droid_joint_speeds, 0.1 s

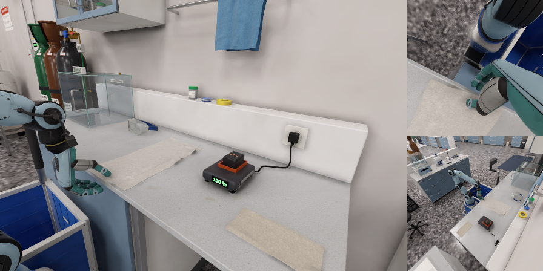R joints -104 -43 21 135 -6 52 -158, 232 297 -5, 7 80 -60, -5 -60 -80, 34, tips 18 30 148, 25 82 149, 5 82 149, -15 82 145, -33 85 130. Camera 828 45 366, -56 76 -33, 80 60 5

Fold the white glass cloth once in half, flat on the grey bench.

[-0.05, -0.10, -0.04, 0.08, -0.01, 0.06, 0.05, 0.70, 0.000, 0.000, 0.000, 0.000, 0.000, 0.000, 0.000, 0.000, 0.000, 0.000, 0.000, 0.000, 0.000, 0.000, 0.000]
